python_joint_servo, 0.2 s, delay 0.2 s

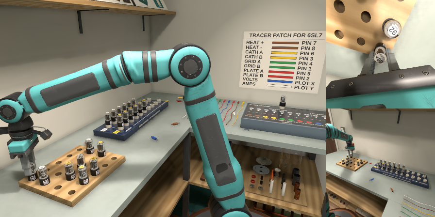R joints -8 12 96 0 72 -6, 762 100 62, 0 -1 -100, -24 97 -1, 28. Base. Camera 227 745 514, 11 -94 -33, -99 -11 -2
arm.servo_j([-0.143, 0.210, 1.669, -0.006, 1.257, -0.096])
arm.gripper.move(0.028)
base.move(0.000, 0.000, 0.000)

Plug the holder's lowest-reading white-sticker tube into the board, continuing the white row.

arm.servo_j([-0.143, 0.196, 1.597, -0.006, 1.344, -0.097])
arm.gripper.move(0.018)
